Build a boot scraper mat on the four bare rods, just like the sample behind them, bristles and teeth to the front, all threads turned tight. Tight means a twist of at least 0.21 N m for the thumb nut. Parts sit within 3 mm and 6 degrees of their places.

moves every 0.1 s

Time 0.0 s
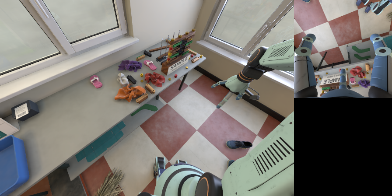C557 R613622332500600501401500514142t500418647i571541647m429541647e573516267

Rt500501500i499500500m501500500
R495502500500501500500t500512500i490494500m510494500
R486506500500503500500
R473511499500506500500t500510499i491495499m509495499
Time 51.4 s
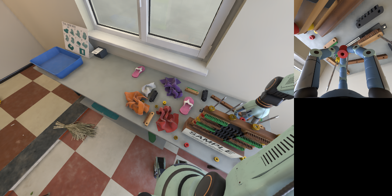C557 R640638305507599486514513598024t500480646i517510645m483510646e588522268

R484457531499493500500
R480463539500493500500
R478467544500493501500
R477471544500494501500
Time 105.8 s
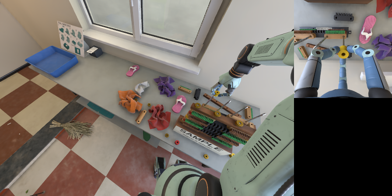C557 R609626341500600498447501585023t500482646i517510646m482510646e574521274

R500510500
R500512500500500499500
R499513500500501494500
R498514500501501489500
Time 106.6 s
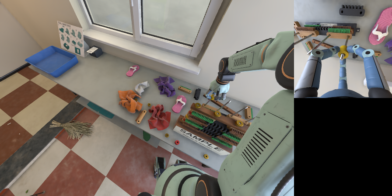C557 R609636341522598500449512585023t500482646i517510646m482510647e570522277

R499514500501500485500
R499514500501500485500
R499514500501500485500
R499515500501500486500
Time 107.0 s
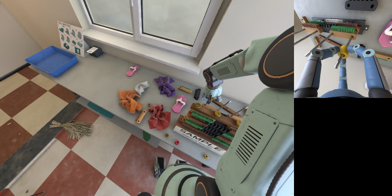C557 R608642341545589501453523585025t500482646i519511646m481511647e566524281

R500523500501500491500t500506498i492495497m508496496
R501530500t500505498i493496498m507496497
R502534500t500506497i492496497m508496496
R502533500t500507497i491496497m509495496
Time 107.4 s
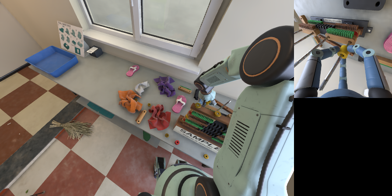C557 R608654341552586502455525586025t500481646i519510646m482511647e566531289

R502522500i490496497
R502512500m509494496
hold
Rt500505498i493498498m507496497
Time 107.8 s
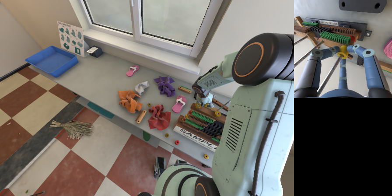C557 R608660341552586502455525586024t500481646i518510646m481511647e566534292

Rt500502499i498499499m503499499
Rt500499500i501501500m499501500
Rt500497500i503502501m498502500
Rt500495500i505503501m496503500
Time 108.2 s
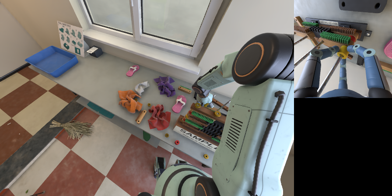C557 R608660341552586502455525586027t500479647i519510645m480512647e566534292

Rt500490500i510506502m493504500
Rt500492500i511508502m494503499
Ri512509502m497501499
Ri513509503
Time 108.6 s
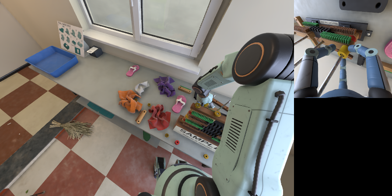C557 R608660341552586502455525586040t500470646i522512644m474515647e566534292

Ri513509503
Ri514509504
Ri514510504
Ri515510504
Ri516511504
Ri516511505
R500502501i517512505
R500497501i518512505
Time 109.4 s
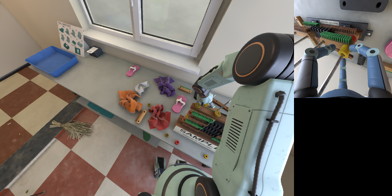C557 R609660341552585502455525586042t500470646i524513645m474515646e566534292

R499489500i518513505
R500470500i516512504
R501450500i493496499
R500440499i487491497
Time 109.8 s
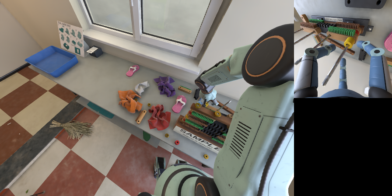C557 R609647341552585502455525586055t500470646i540525650m474515646e565527284

R500438502t500488500i497496497m490506500
R504447516t500481500i509504498m483509500
R509463531501503502500
R512488541505512506500m491505500
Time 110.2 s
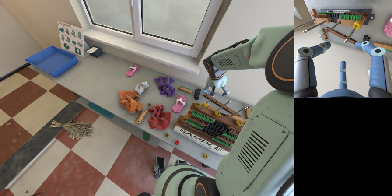C557 R610626345552586502455525586070t500456647i537521647m463521647e564520277

R513512542510520510500
R513525537513526512500
R512529529514529513500
R511532524513530513500
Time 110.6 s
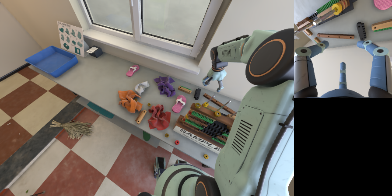C557 R615633363535594501489503599081t500451646i542524646m458524647e571532289

R509532521512530513500
R507534519510532514500
R505535518508532514500
R502536519506532514500
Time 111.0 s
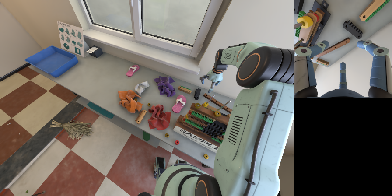C557 R617647372516599502536492593081t500451646i542524646m458524647e579546298

R500537519505532514500
R498542519504531514500
R497545518502528512500
R496546516501520509500
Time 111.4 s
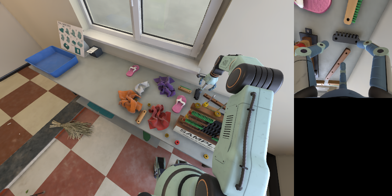C557 R616665380497600503575500567081t500451646i542524646m458524647e586565306

R497543513501512505500
R498532507
R498520503500502501500
R499509502
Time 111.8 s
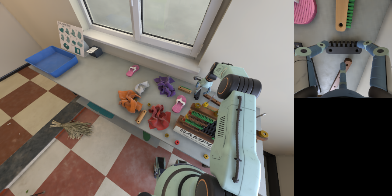C557 R615678384493600504581504558081t500451646i542524646m458524647e588579309

hold
hold
hold
R500506500501500500500
